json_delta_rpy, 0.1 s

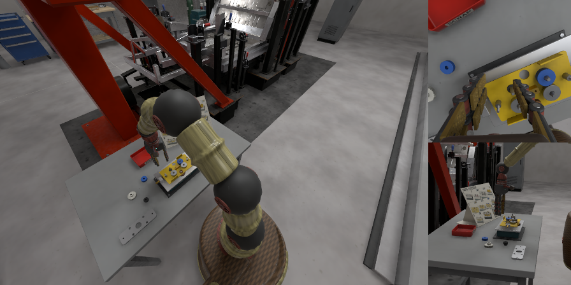R 612 56 157, 1 1 -100, -31 -95 -1, 47. Base. Camera 36 141 923, 47 -42 -77, -66 -75 0

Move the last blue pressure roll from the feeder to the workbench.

{"arm": {"position": {"x": -8.4, "y": -21.5, "z": -1.7}, "rotation": {"roll": 0.0, "pitch": 0.1, "yaw": -1.7}, "grip": 0.36}}
